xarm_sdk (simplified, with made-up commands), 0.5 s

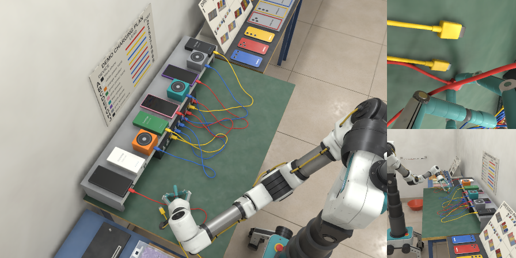R 559 79 8, 40 -53 -74, 45 -59 67, 41, tips 0 53 154, 12 6 200, -12 6 200. Base. Camera 223 572 1385, 25 -49 -83, -90 -44 -1
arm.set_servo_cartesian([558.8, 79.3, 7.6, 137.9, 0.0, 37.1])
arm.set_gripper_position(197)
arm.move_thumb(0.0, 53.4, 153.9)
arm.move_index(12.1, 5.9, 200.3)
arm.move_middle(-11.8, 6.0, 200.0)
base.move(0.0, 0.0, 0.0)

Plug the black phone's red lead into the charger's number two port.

arm.set_servo_cartesian([553.6, 42.8, 79.3, 138.2, 0.0, 46.0])
arm.set_gripper_position(122)
arm.move_index(-3.1, 0.4, 195.2)
arm.move_middle(4.6, 3.7, 194.4)
base.move(0.1, -0.1, 0.0)
